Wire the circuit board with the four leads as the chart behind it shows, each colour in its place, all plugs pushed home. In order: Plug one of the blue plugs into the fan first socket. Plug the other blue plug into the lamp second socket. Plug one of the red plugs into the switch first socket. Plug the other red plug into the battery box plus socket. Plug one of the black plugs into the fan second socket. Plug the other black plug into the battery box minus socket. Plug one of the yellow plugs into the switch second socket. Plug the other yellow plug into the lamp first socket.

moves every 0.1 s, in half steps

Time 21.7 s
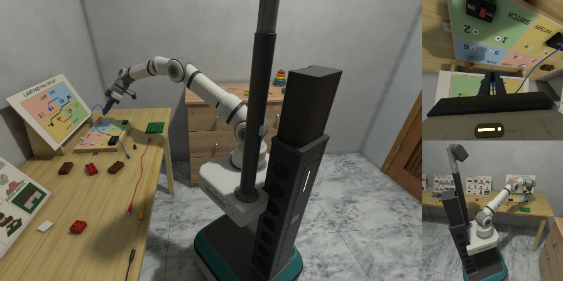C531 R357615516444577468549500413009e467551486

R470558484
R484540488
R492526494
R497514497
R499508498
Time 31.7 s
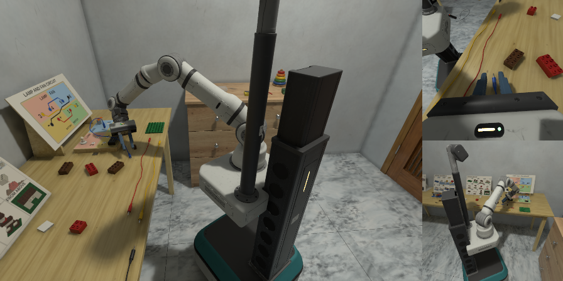C531 R408631452534564432411500455025e463544467

R498522501
R496532501500496500500
R497534503500496500500
R499530502
R500524500
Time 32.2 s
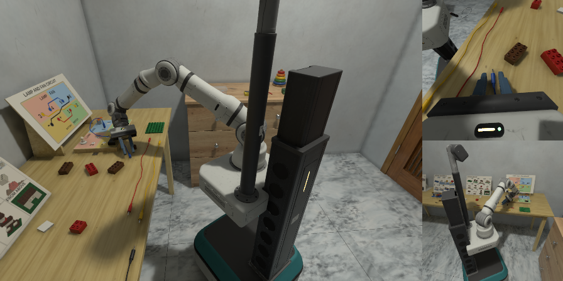C531 R408638453536564432412500452025e460549467

R500516500
R500510500500500500474
R500506500
hold
hold
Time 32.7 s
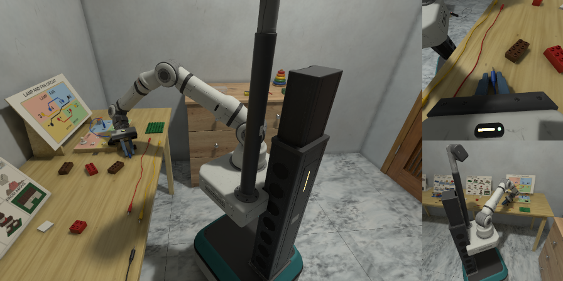C531 R408640453536564432412500452014e459550468

hold
hold
hold
hold
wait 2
R498484499
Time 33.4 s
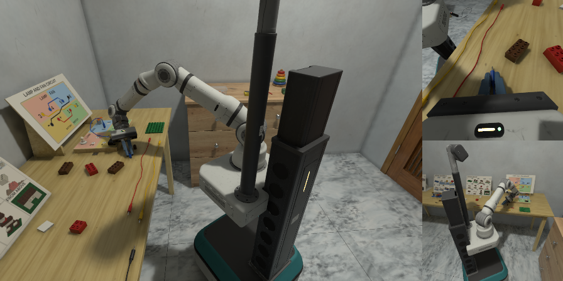C531 R408640453537564432412500452010e459550468

R496464501502500501500
R488438508507496504500
R480424517516492510500
R470426524530486518500
R464436527541482525500
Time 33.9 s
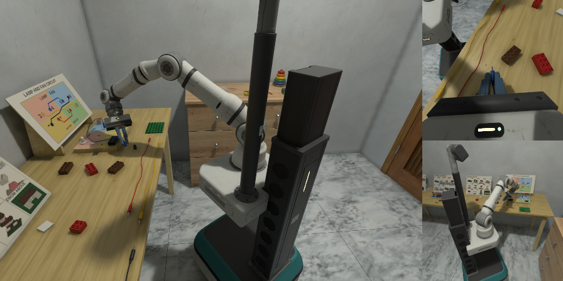C531 R403624456534576445415500447009e463543464

R459452529545478532500
R454462535546478534500
R451472538545478537500
R447478539545480537500
R447486539543480539500
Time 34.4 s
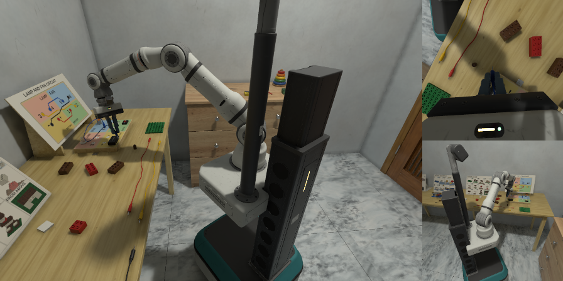C531 R391616465514598484427500432009e469533456

R445490540542478542500
R445494540540478542500
R443496540538478543500
R443498538535480546500
R442498536533480548500
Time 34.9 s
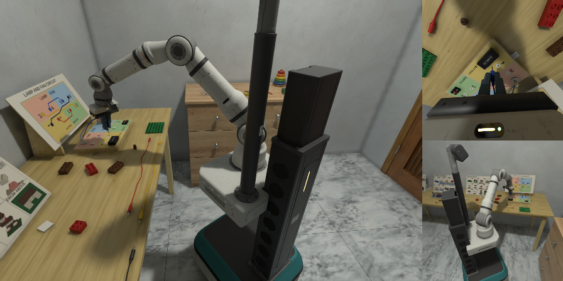C531 R377615475477596516441500419009e475526451

R442502536533480548500
R440506537531478547500
R436516536523482541500
R435526534516486533500
R445538527510492518500
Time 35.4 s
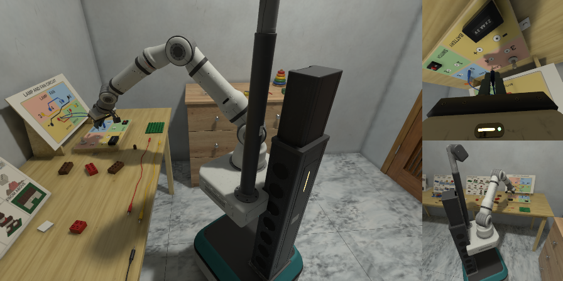C531 R361618484444578529454500411009e474527452

R464542519
R481534512
R490524507
R497514503
R501508502
